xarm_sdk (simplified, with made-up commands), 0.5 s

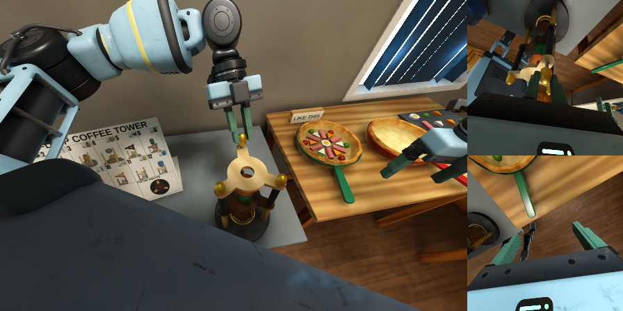R 483 -300 1042, 0 0 -100, 24 -97 0, 104. L 416 99 1095, -38 -35 -85, 67 -74 0, 21. Base. Head 20 52. Camera 161 26 1355, 58 21 -78, 34 -94 0
right.set_servo_cartesian([483.3, -300.4, 1041.9, -179.9, 0.1, 13.8])
right.set_gripper_position(804)
left.set_servo_cartesian([416.2, 98.7, 1094.7, 179.8, 31.4, 42.0])
left.set_gripper_position(165)
base.move(0.0, 0.0, 0.0)
head.move(20.2, 51.6)

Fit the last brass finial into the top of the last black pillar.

right.set_servo_cartesian([483.2, -300.3, 1041.9, -179.9, 0.0, 13.7])
left.set_servo_cartesian([416.1, 98.5, 1081.6, 179.7, 31.5, 42.0])
left.set_gripper_position(135)
